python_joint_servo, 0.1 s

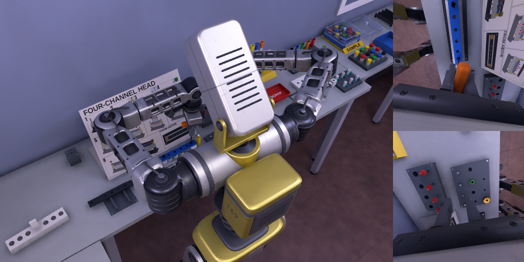R joints 97 64 -107 110 -91 78 -45, 407 -288 172, 0 0 -100, -100 -3 0, 27. L joints 82 7 -87 101 83 -93 -14, 350 -49 194, 0 -1 -100, 96 -29 0, 15. Torso joints 473. Base. Camera -383 428 1216, 54 -37 -76, -53 -84 3
right.servo_j([1.690, 1.109, -1.872, 1.928, -1.585, 1.370, -0.791])
right.gripper.move(0.027)
left.servo_j([1.431, 0.128, -1.512, 1.757, 1.441, -1.631, -0.239])
left.gripper.move(0.015)
torso.move(0.473)
base.move(0.000, 0.000, 0.000)

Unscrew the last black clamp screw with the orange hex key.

right.servo_j([1.690, 1.108, -1.872, 1.927, -1.585, 1.371, -0.791])
left.servo_j([1.423, 0.123, -1.507, 1.757, 1.434, -1.643, 0.260])
left.gripper.move(0.000)
